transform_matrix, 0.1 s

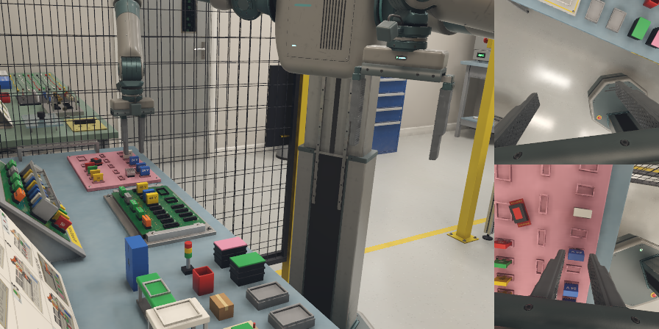R 270 -549 66, 0 0 -100, -86 51 0, 39. L 543 334 298, 0 0 -100, 0 -100 0, 128. Base. Camera 1381 531 514, -82 -48 -30, -52 86 4
right matrix: -0.509 -0.861 -0.002 0.270 -0.861 0.509 -0.004 -0.549 0.004 0.000 -1.000 0.066; gripper: 0.039
left matrix: 1.000 0.001 -0.002 0.543 0.001 -1.000 -0.001 0.334 -0.002 0.001 -1.000 0.298; gripper: 0.128
base: 0.000 0.000 0.000

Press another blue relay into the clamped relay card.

right matrix: -0.509 -0.861 -0.002 0.270 -0.861 0.509 -0.004 -0.547 0.004 0.000 -1.000 0.066
left matrix: 1.000 0.001 -0.003 0.542 0.001 -1.000 -0.002 0.333 -0.003 0.002 -1.000 0.299
